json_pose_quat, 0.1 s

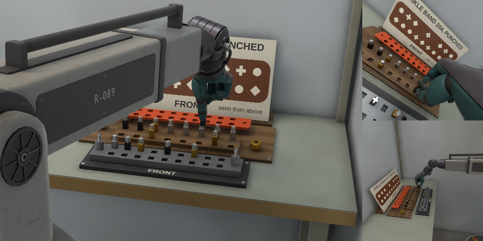R 754 115 98, 2 1 -100, 94 35 2, 0, tips 16 41 122, 16 63 122, 6 34 81, -8 29 69, -16 30 60. Base. Camera -280 -465 604, 78 48 -41, 53 -84 3
{"arm": {"position": [0.754, 0.115, 0.098], "rotation": [0.005, 0.570, 0.822, 0.007], "gripper": 0.000, "thumb": [0.016, 0.041, 0.122], "index": [0.016, 0.063, 0.122], "middle": [0.006, 0.034, 0.081], "ring": [-0.008, 0.029, 0.069], "little": [-0.016, 0.030, 0.060]}, "base": [0.000, 0.000, 0.000]}

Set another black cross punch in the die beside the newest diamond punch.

{"arm": {"position": [0.719, 0.083, 0.094], "rotation": [0.006, 0.577, 0.817, 0.011], "thumb": [0.016, 0.053, 0.116], "index": [0.018, 0.052, 0.119], "middle": [0.007, 0.034, 0.078], "ring": [-0.008, 0.028, 0.065], "little": [-0.016, 0.031, 0.058]}}
